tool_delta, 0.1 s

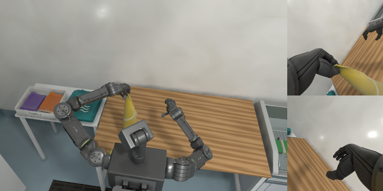R 207 1267 1118, -6 90 44, -11 -44 89, 44, tips 12 11 104, 17 68 106, 3 68 105, -10 68 102, -23 70 92. L -72 1117 1088, 12 97 21, -49 24 -84, 1, tips 12 -32 105, 18 -48 106, 3 -44 105, -11 -40 103, -23 -42 92. Base. Camera 1651, 2 72 69, 100 -3 0

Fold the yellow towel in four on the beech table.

R504501499500500500501t500500500i500500500m500500500r500501500 L496502499500500500499t500499500i500501499m500500500r500500500l500500500 B500500500
